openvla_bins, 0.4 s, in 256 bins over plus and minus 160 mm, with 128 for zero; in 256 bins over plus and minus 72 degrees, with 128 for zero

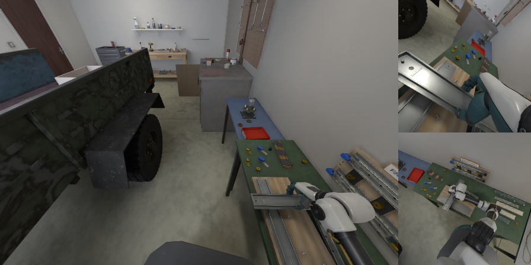R 424 301 590, 0 77 64, 2 -64 77, 48, tips 15 18 124, 24 79 126, 7 82 126, -10 43 56, -22 42 50. Base. Camera 698, 0 -77 -64

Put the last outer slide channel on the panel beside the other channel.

134 133 121 128 99 104 87 128 128 128 128 128 128 128 128 128 128 128 128 128 128 128 128 128 128
